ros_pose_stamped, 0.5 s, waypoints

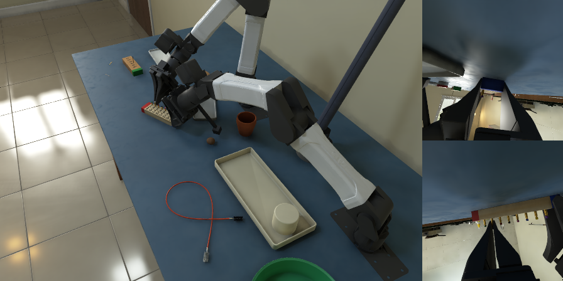R 369 -395 835, 78 36 -51, -42 91 -1, 4. L 331 -288 814, 40 -59 -70, 84 55 1, 40. Camera 567 536 1530, -29 -67 -69, -92 40 0
right_pose: {position: {x: 0.3691, y: -0.3952, z: 0.8348}, orientation: {x: -0.191, y: 0.846, z: 0.103, w: 0.486}}
right_gripper: {position: 0.0036}
left_pose: {position: {x: 0.3312, y: -0.2877, z: 0.8138}, orientation: {x: 0.441, y: 0.810, z: -0.180, w: 0.342}}
left_gripper: {position: 0.0395}

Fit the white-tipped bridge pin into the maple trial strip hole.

right_pose: {position: {x: 0.3693, y: -0.3950, z: 0.8317}, orientation: {x: -0.192, y: 0.846, z: 0.102, w: 0.487}}
right_gripper: {position: 0.0016}
left_pose: {position: {x: 0.3313, y: -0.2875, z: 0.8137}, orientation: {x: 0.441, y: 0.810, z: -0.180, w: 0.342}}
left_gripper: {position: 0.0295}
